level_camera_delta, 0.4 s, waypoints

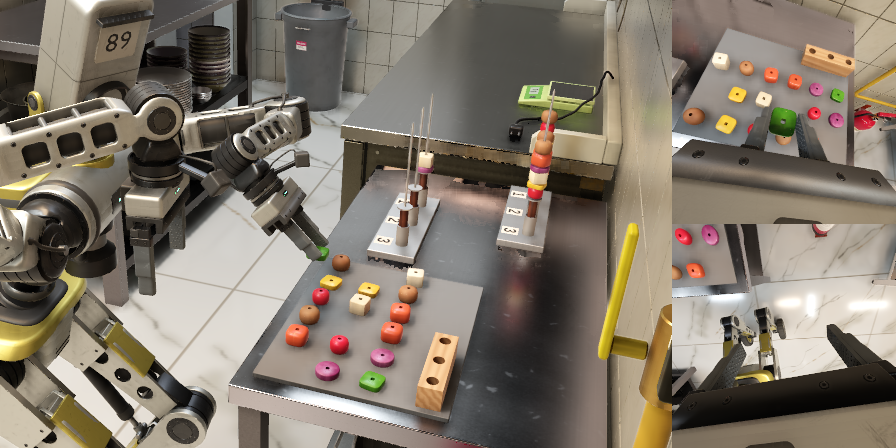R -203 536 902, 0 100 0, -14 0 -99, 110. L -1 661 1183, 69 70 -18, -25 0 -97, 33. Base. Camera 812, 2 46 89, 100 -5 0

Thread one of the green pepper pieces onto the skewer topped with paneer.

R500500500500500500500 L532468593500501500498 B500500500
